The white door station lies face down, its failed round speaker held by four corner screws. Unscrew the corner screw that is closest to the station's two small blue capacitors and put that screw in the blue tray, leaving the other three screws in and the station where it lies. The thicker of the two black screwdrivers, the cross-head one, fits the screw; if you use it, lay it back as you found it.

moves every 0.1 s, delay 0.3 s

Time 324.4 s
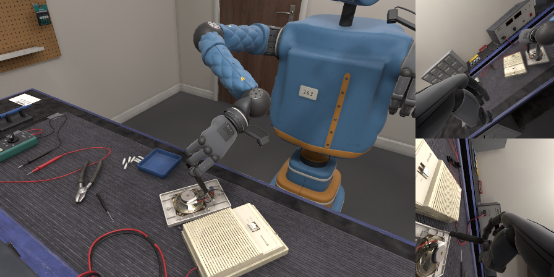C534 R490604375424565499478473406000t517538607i525560609m506545563r486543556e503554469 L602568383500600500555500583022t517473624i525434625m506434625r486433621e683551378

R499499502
R499500502
R499501503
R499500503
R498500502
R499500502
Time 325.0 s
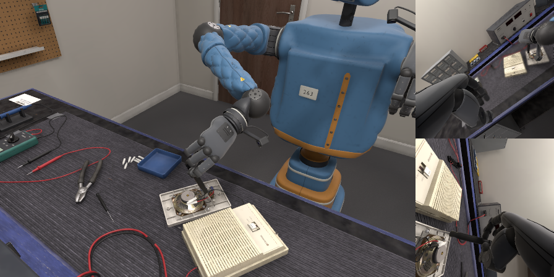C534 R490604376425566499478473406000t517538607i525560609m506545563r486543556e502555469 L602568383500600500555500583022t517473624i525434625m506434625r486433621e683551378

R499500502
R499500502
R499501502
R500501502
hold
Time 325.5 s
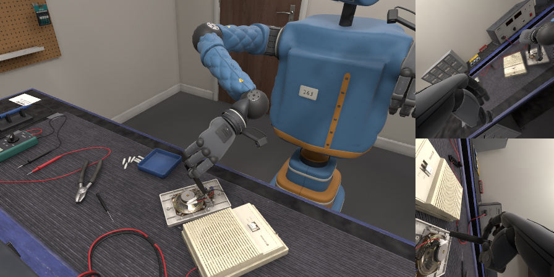C534 R489605376425566499478473406000t517538607i525560609m506545563r486543556e502555470 L602568383500600500555500583022t517473624i525434625m506434625r486433621e683551378

hold
hold
R500500501
hold
R500501501
hold
